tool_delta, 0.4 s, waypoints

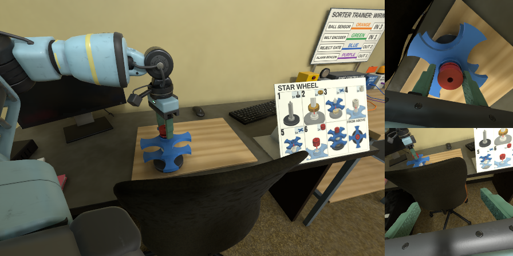R 267 153 -7, -26 44 86, 95 -1 30, 110. L -87 279 426, 0 100 1, -58 0 82, 48. Base. Head 44 32. Camera 429, 0 53 85, 100 0 0

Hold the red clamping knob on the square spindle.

R500500500 L500501499500500421500 B500500500
